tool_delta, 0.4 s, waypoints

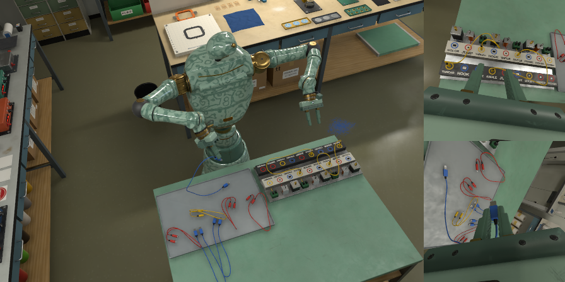R -98 1311 994, 42 79 -44, 73 -59 -36, 14. L 416 1399 1251, 14 71 -69, -98 -1 -21, 40. Base. Camera 1640, -7 77 64, 100 9 0

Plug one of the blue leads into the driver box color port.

R458550394522467441486 L500500500 B500500500
